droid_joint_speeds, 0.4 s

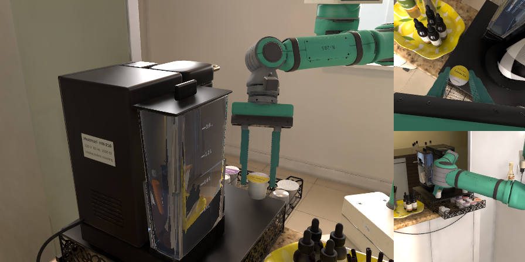R joints -83 97 94 79 105 77 -68, 581 597 128, 16 40 -90, 93 -37 1, 49. Camera 843 1226 490, -19 -92 -35, -98 20 -1

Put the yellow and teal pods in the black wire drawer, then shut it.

[0.09, 0.09, 0.03, 0.09, -0.01, 0.34, -0.79, 0.66]
